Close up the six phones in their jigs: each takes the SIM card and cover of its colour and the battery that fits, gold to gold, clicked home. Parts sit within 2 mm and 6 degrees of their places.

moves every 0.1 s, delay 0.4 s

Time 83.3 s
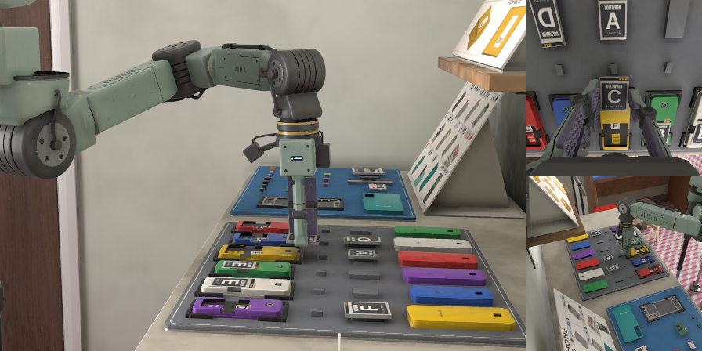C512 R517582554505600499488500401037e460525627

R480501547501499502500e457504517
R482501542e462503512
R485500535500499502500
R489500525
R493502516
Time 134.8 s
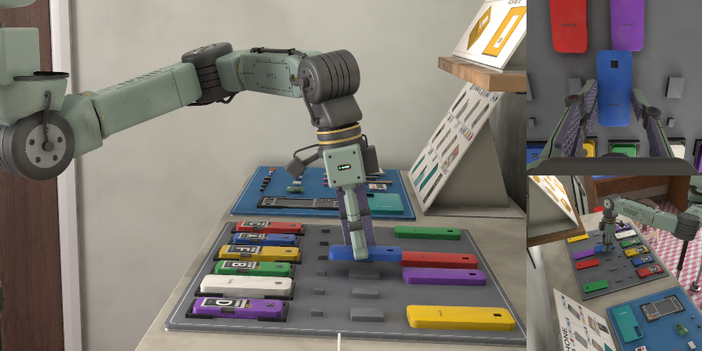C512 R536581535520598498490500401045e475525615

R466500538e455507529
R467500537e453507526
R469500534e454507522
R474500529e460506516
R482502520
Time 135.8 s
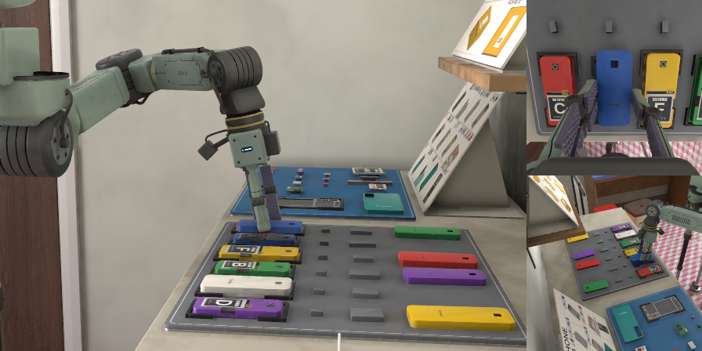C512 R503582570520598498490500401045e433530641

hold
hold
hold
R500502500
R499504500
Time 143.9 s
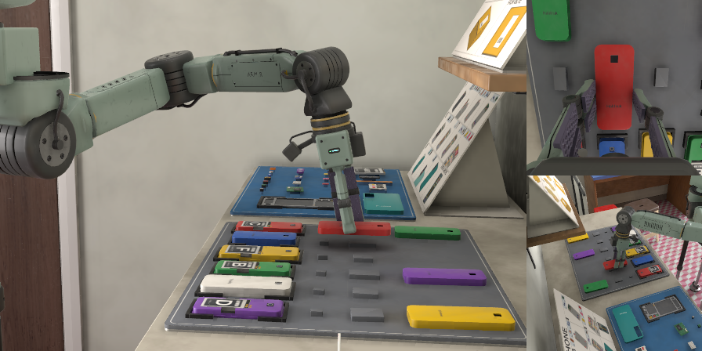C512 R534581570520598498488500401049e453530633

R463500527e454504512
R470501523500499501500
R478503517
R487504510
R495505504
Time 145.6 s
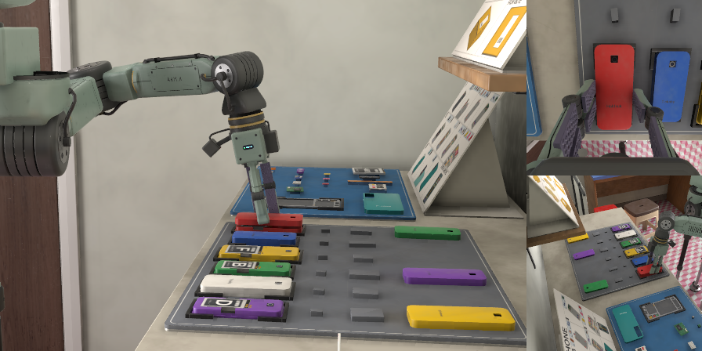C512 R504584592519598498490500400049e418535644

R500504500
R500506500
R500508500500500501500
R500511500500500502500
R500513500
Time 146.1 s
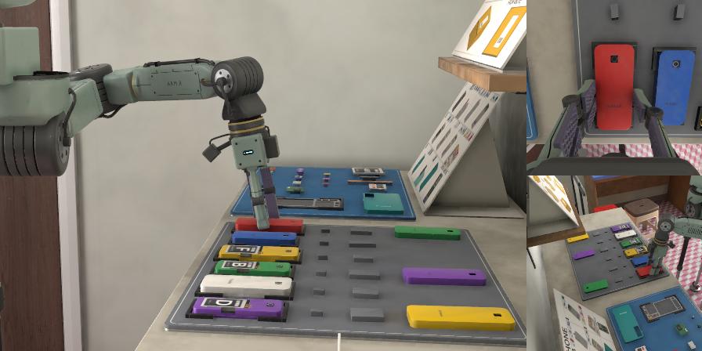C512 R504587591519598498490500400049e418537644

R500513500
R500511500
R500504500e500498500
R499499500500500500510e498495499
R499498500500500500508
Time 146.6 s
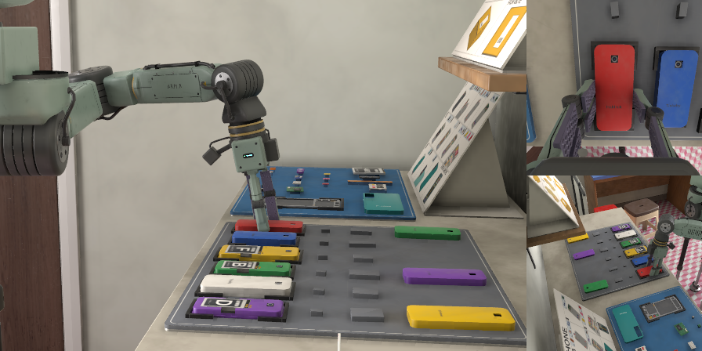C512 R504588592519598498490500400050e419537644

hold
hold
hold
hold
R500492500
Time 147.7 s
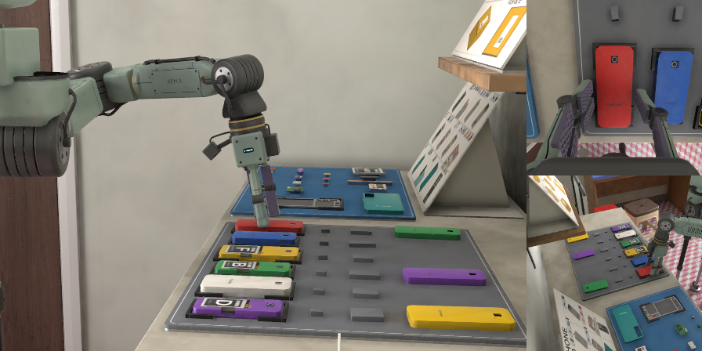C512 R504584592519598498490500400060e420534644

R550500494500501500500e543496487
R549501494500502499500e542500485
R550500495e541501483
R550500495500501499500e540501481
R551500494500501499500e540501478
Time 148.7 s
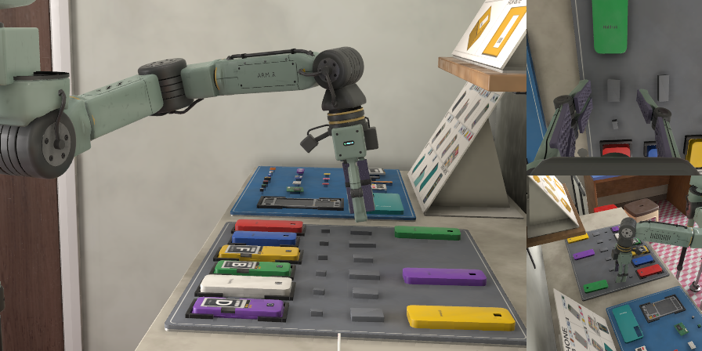C512 R552582587518598497485499401062e463533628

R517505499
R508505499
hold
R500501501
hold
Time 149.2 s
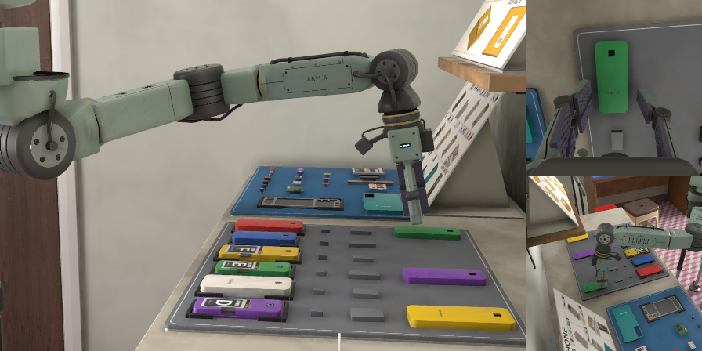C512 R572583585519598496483500401062e476535617

hold
hold
R500504500500498500500
R500508500500497500491
R500509500
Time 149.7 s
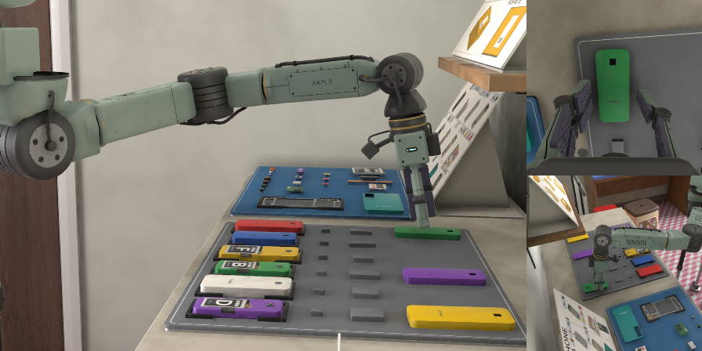C512 R573584585519598497483500401062e477535617

R500507500500499501500
R500505500
R500504500500500500500
hold
hold
hold
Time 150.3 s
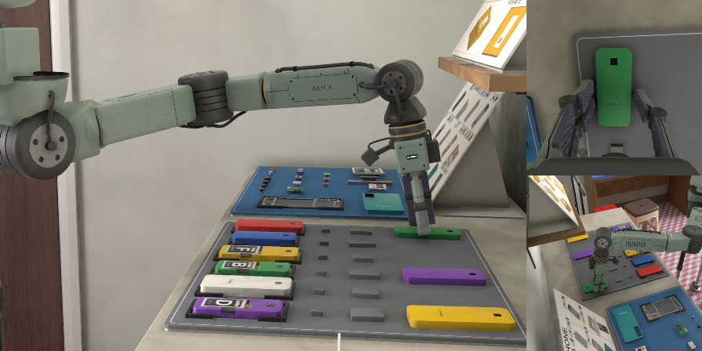C512 R573587585519598497487500401054e477537617

R500500500500500500488
hold
hold
hold
hold
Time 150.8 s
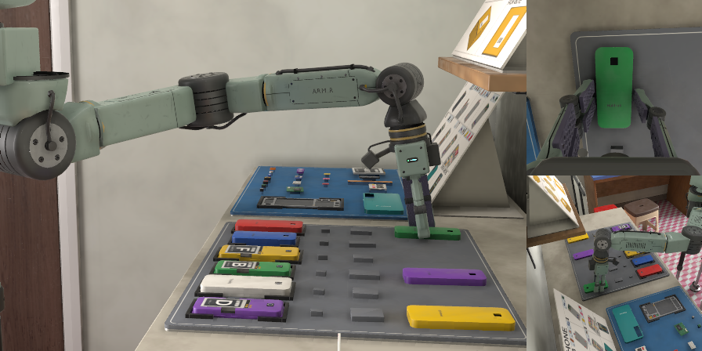C512 R573588585519598497486500401053e477538617

R500500500500500500493
R500500500500500500504
hold
hold
hold
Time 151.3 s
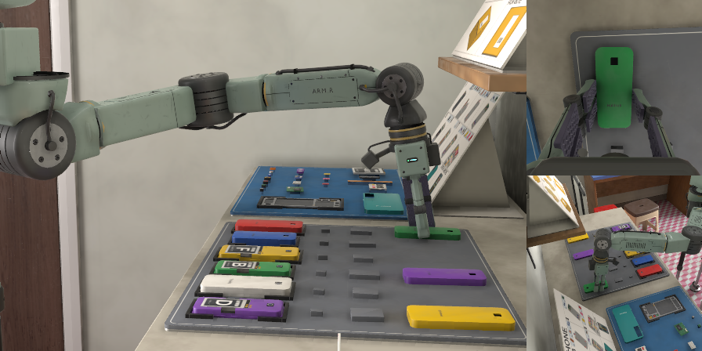C512 R573588585519598497486500401047e477538617

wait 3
R500495500e500494499
R499489499e499491499
R494485496e497490501
R487486491
R475491482
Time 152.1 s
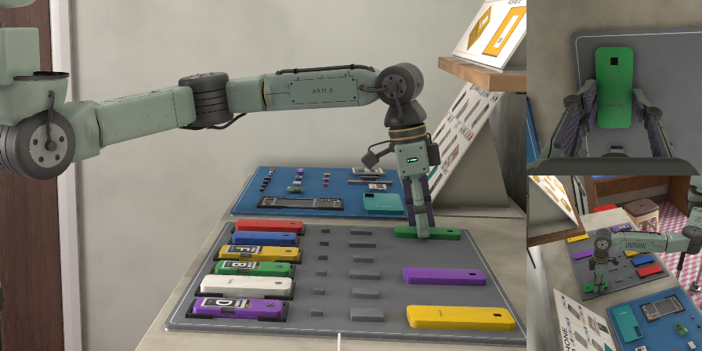C512 R573588585519598497486500401047e477537617

R464496474500499500500
R459498471e483494514
R459499471e485492511
R458500470e487494509
R458501470e489494507
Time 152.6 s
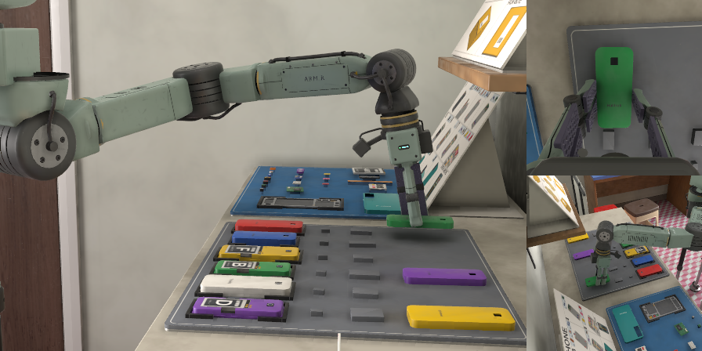C512 R565582579520598498487500401047e471533621

R458501470499499501500
R458500470
R458500470
R458500470e497490499
R458500470500499501500
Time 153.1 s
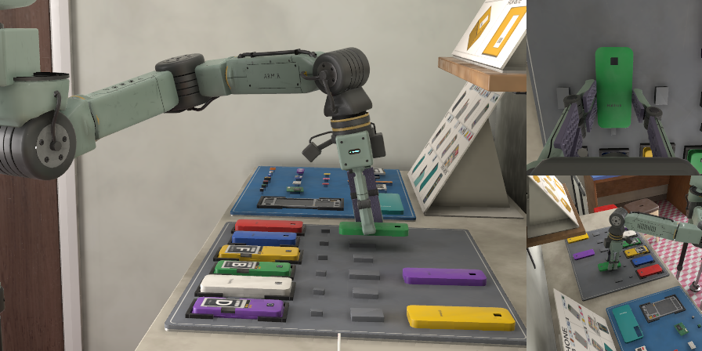C512 R542582563520598498488501401047e464529626

R459500470
R459500470
R459500470
R463500473e508490490
R469501477500499501500e508488490
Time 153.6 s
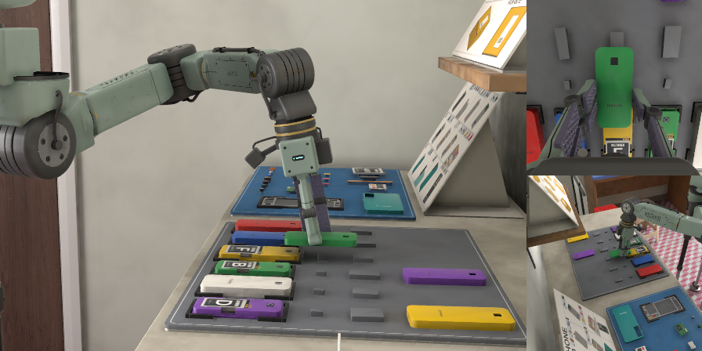C512 R520581546520598498489500401047e463525626

R477503484
R486504490
R494505495
R499505498
R500504500
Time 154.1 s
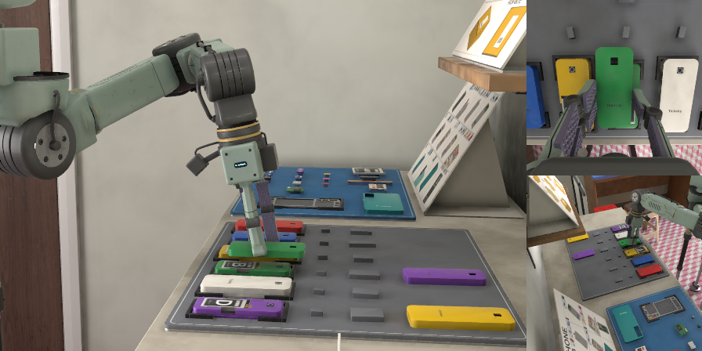C512 R500582532519598499490501400047e467520621

R500502500
hold
hold
R501502500
R501504500
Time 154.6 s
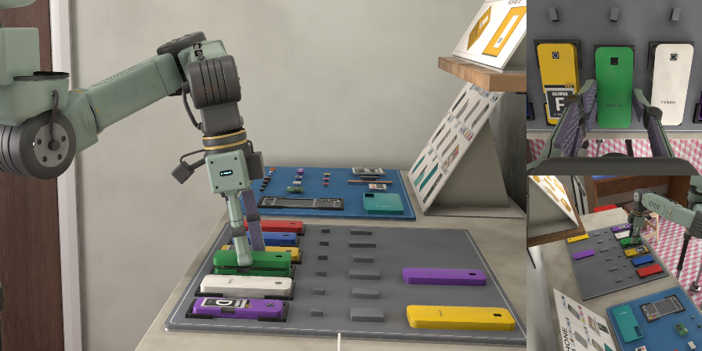C512 R498584530519598498490500400047e468521620

R500505500
R500504500
R500503500
R500504500
R500507500
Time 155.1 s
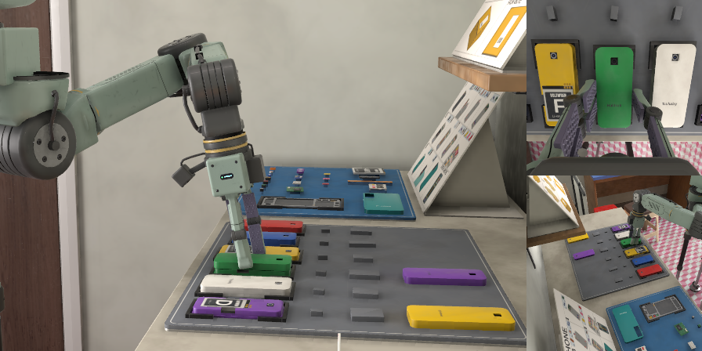C512 R498586530519598498490500400047e469522620

R501509500500500501500
R501511500
R501513500500500502500
hold
R500510500
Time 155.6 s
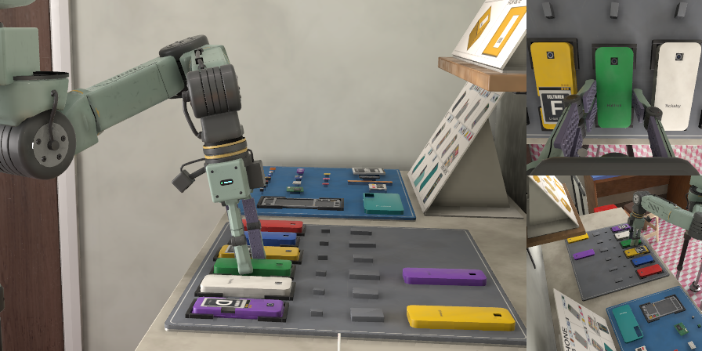C512 R498587530519598499490500400047e469522620

R499504500499500500500
R499499500499500499510
R499498500499500499508
hold
hold
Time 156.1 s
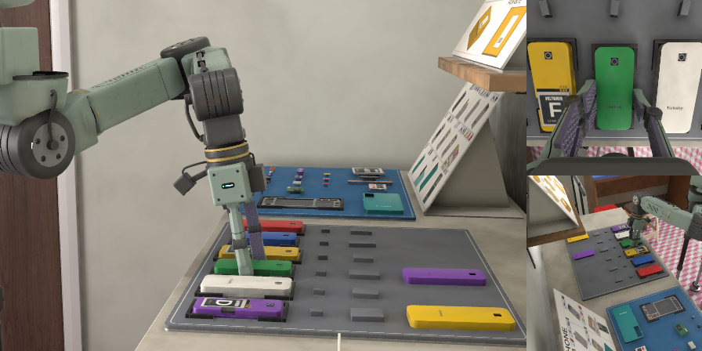C512 R498588530518598499490501400047e470523620

hold
hold
R500492500
R501485500500500501506e497491499
R507486500
R516490498500500500500
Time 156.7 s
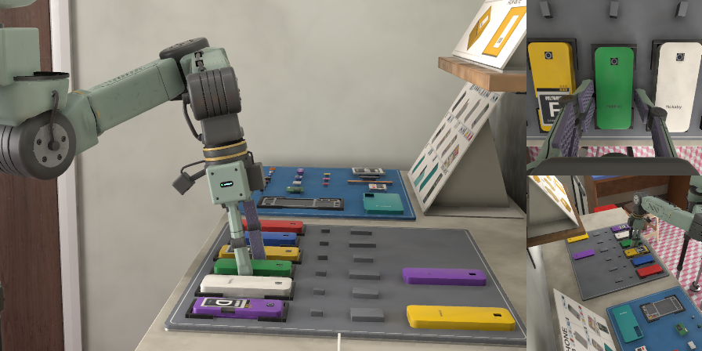C512 R498588530519598498490500401055e469523620

R531495496
R543498495
R549500495e516503485
R549501495e516501483
R550501494
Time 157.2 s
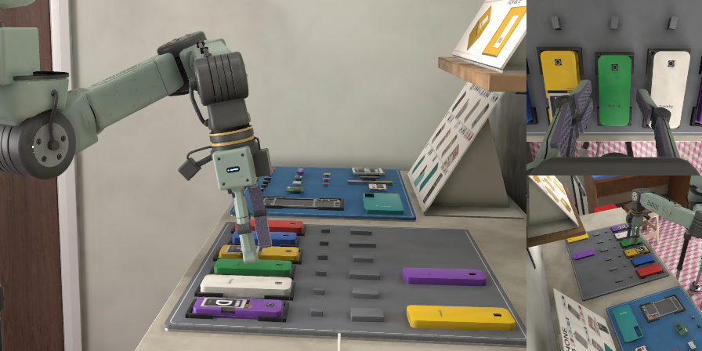C512 R503582530519598498490500401061e470521618

R551500494
R551500495500499499500
R550500495e517504478
R550500494e517504476
R549500494e517507475
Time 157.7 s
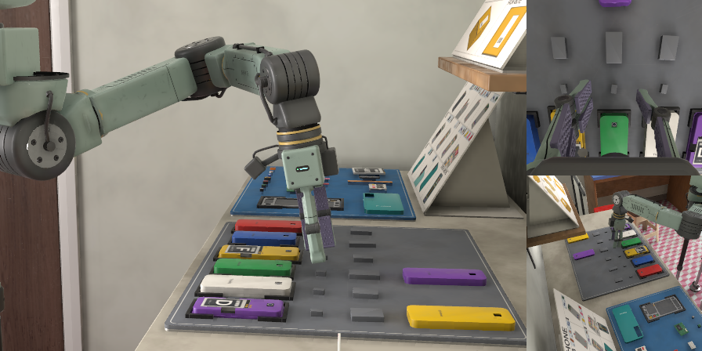C512 R530582527518598498490500401061e480524609

R546501495e516506474
R538502496e512505478
R527503497
R516505498
R508505499
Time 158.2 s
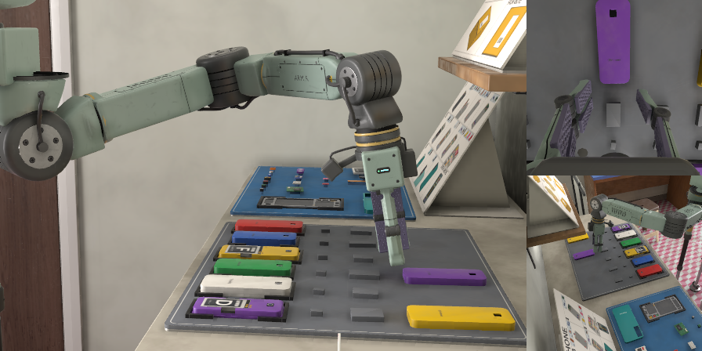C512 R556582524518598498491500400061e490527595

hold
R500501500
hold
hold
R500504501500498500500
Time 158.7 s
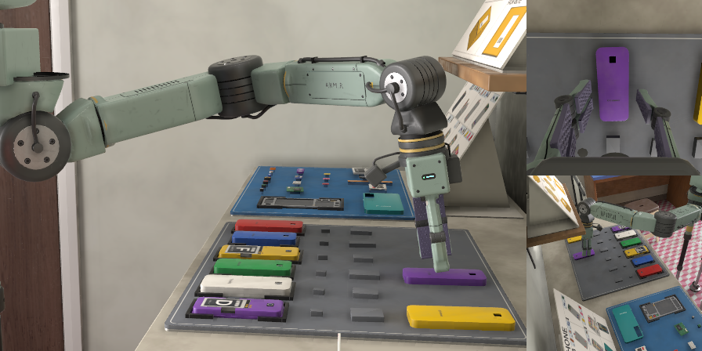C512 R567584523518598498491500400061e493529590

R500508501500497500492
R500509501
R500507500
R500505500
R500504500
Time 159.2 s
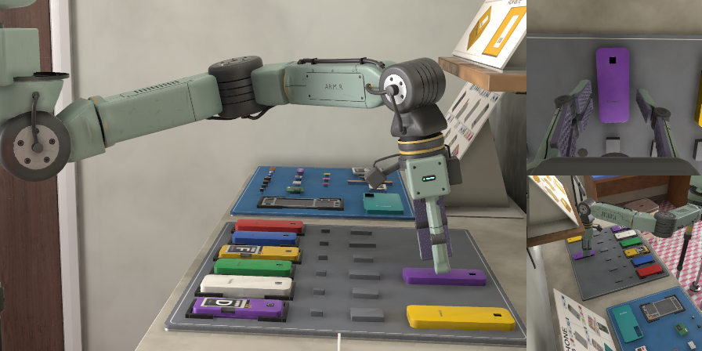C512 R567585524519598499493500400061e493530590

hold
hold
R500500500500500500488
hold
hold
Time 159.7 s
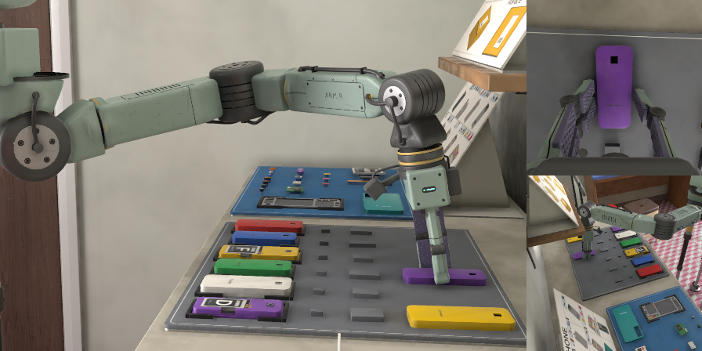C512 R567588524519598499493500400053e493532590

hold
hold
hold
R500500500500500500493
R500500500500500500504
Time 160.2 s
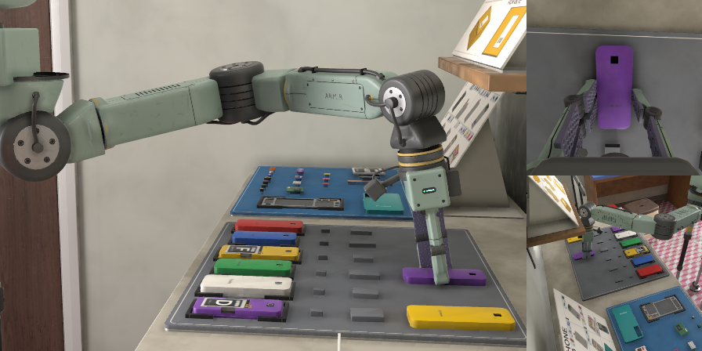C512 R567588524519598499493500400047e493532590

hold
hold
hold
hold
R500495500
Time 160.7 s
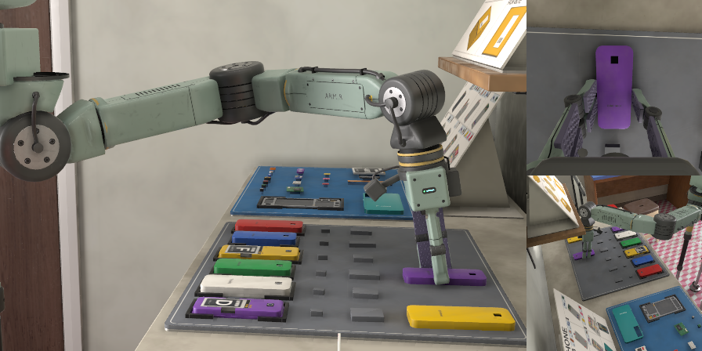C512 R567588524519598499493500400046e493532590

R499489499
R494485497e497489501
R486485493
R472490487
R460496482
R456499480500501500500e494491507
R455500479e495490504
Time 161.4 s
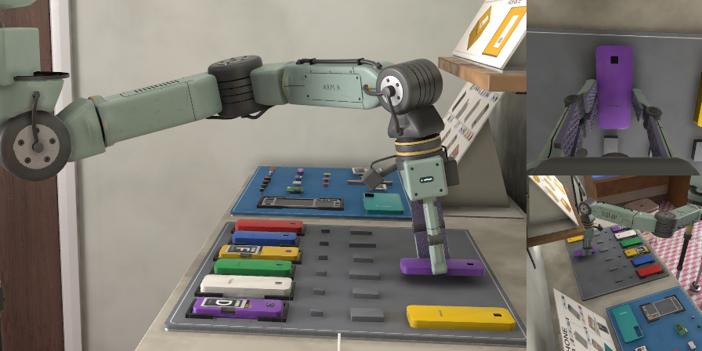C512 R564583522519598499493500400046e492528591

R453501479500501501500e497492501
R453500479e498493499
R454500479e499493497
R454500478e501494494
R453500478500501501500e502493491
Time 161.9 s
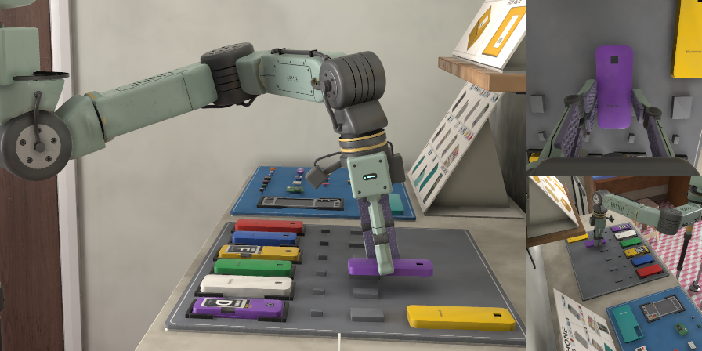C512 R541582511520598499492500400046e490524594

R454500479e503494489
R454500479500501501500
R456500479e510509484
R460500481
R466501484500501501500
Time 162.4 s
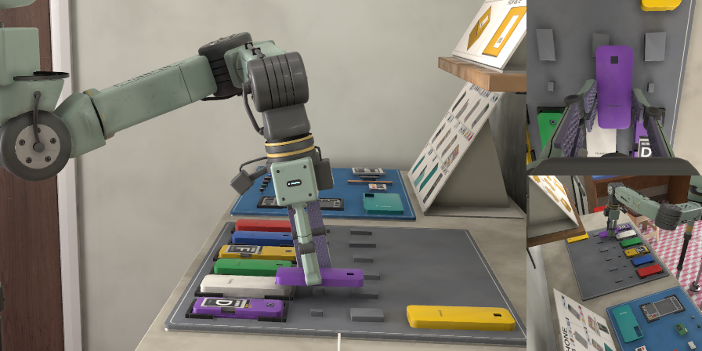C512 R515582500520598499491500400046e490520590

R475502489
R485504493
R493505497
R498505499
R500504500
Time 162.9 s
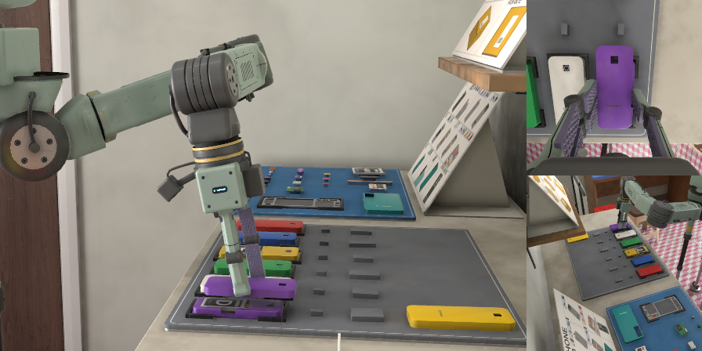C512 R496582490519598499490501401046e494521581

hold
R500501500
hold
hold
hold
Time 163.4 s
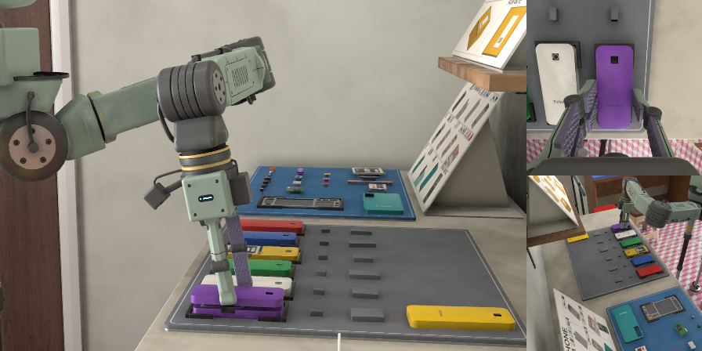C512 R494584490519598498490500401046e494522580

R501502500
R501504500
R501505500499499500500
R500504500
R500504500500500500500
R500504500
R500506500
R500508500500500501500
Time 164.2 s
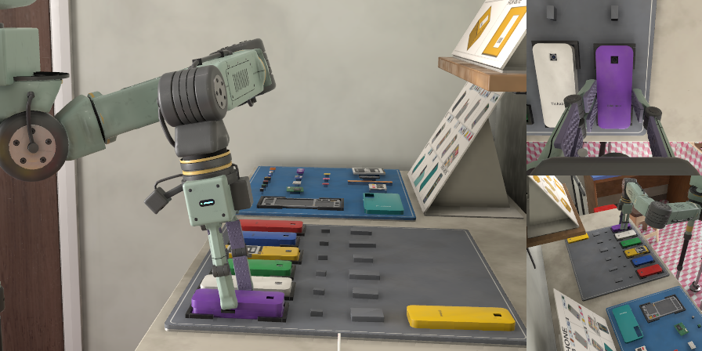C512 R494586490519598498491499400046e495523581

R500511500
R500513500501500502500
R500513500
R500512500
R500506500500500501500
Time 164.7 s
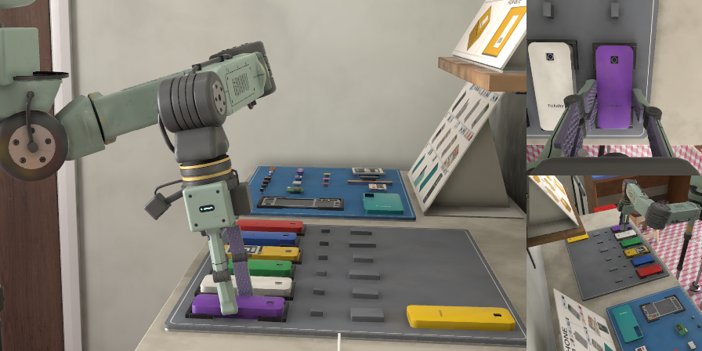C512 R494587490519598498491499400046e495524580

R499500500499500500510
R499499500499500500508e498496502
R499499500
hold
hold
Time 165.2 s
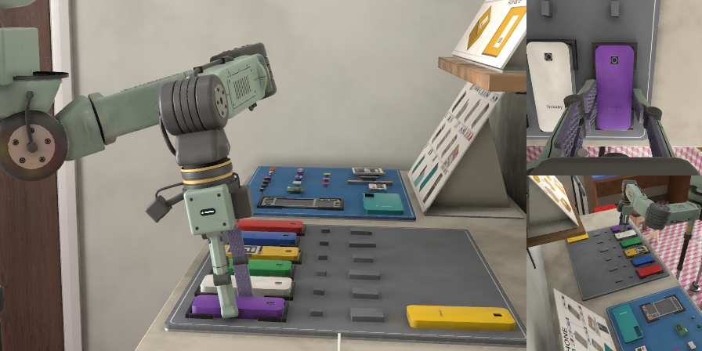C512 R494588490518598499491501400046e495524580

hold
R499492500
R501486500500500500514
R507485500
R516489498
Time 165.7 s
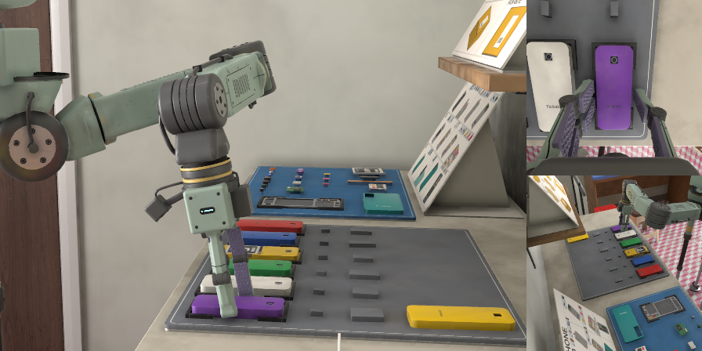C512 R494588489519598498490500400054e495523580

R530495496
R544499495500499500500e503505495
R549501495e503504494
R549500495e504506492
R549500495500499499500e505507488
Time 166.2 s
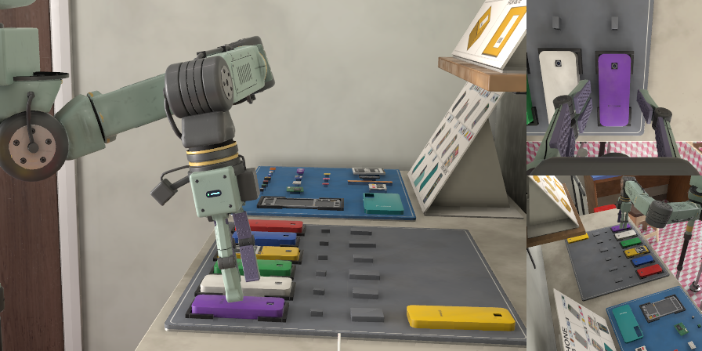C512 R499582489519598498490500400069e495522580

R551501495e505505486
R551501494e505505484
R549500494e505506482
R550500494500499499500e505507479
R549501494e505507477
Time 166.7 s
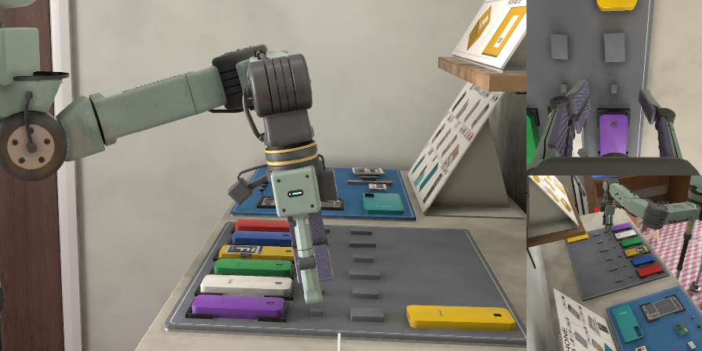C512 R526582486518598499492500400068e497526575

R545500495e504506477
R538501496e503505478
R527503497500499498500
R516505498
R508504499
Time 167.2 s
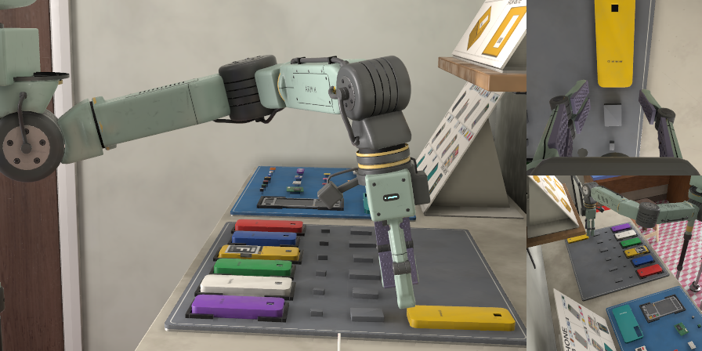C512 R553582484518598499493500400068e500529563

R503502499
hold
hold
hold
R500504501
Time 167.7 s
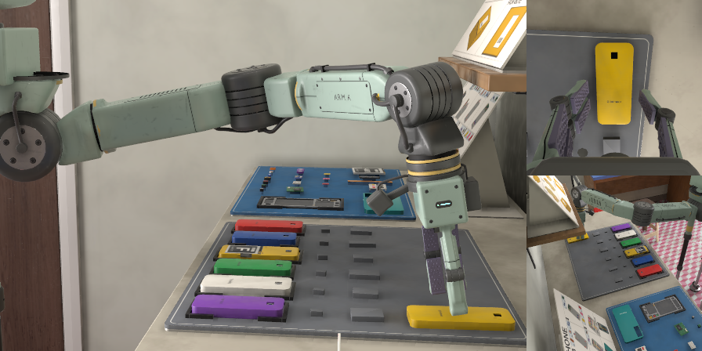C512 R563584483519598499494500400068e501531558

R500508501500500500492
R500509501
R500507500
R500506500
R500504500
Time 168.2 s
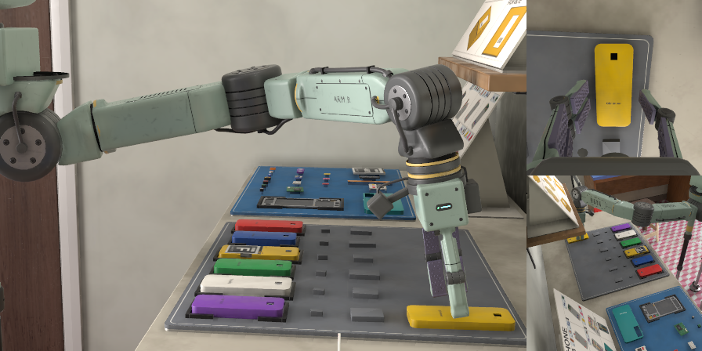C512 R563585483519598499494500400067e501532558

R500502500
hold
R500500500500500500488
hold
hold
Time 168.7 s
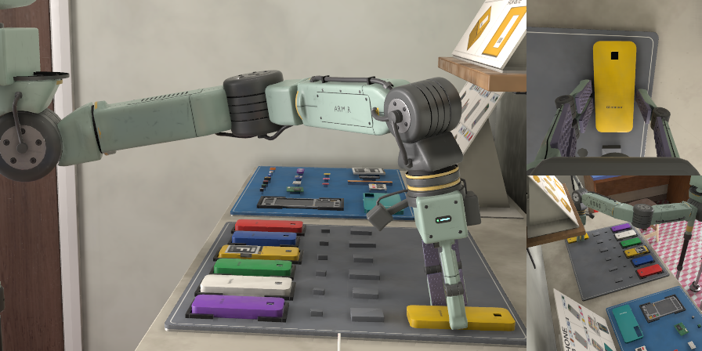C512 R563588483519598499494500400060e501534559

hold
hold
hold
R500500500500500500493
R500500500500500500504
hold
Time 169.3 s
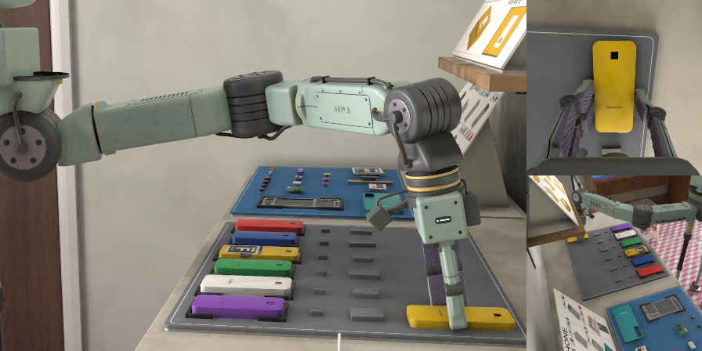C512 R563588483519598499494500400053e501534559

hold
hold
hold
R500494500
R499489501
